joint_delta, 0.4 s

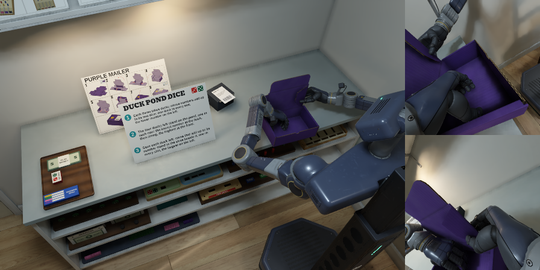R joints 60 78 -105 85 -2 21 158, 584 -126 129, 5 96 -26, 100 -6 0, 6, tips 15 32 123, 21 54 125, 3 54 125, -12 55 120, -28 53 109. L joints 18 65 -64 59 92 -83 -55, 520 16 19, -16 -3 -99, 1 100 -3, 50, tips 16 -15 125, 21 -80 125, 4 -79 125, -13 -80 121, -27 -81 110. Torso joints 482. Base. Camera -353 751 1290, 60 -22 -77, -36 -93 -1

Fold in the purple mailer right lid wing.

R510505497489502521500547t500474500i500524500m501524500r500523501l500523501 L496495496490498501497506t500501500i500500500m499492502r500500500 B500500500
